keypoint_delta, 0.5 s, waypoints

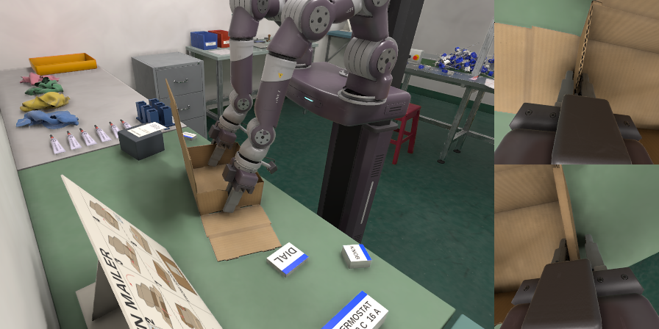R -108 521 909, -43 90 -10, -32 -5 95, 32. L -40 526 669, -36 92 -12, -31 0 95, 16. Base. Camera 545, 1 51 86, 100 -2 0

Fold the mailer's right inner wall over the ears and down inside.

R502505502492495496492495496 L503505500498500496496500505 B500500500
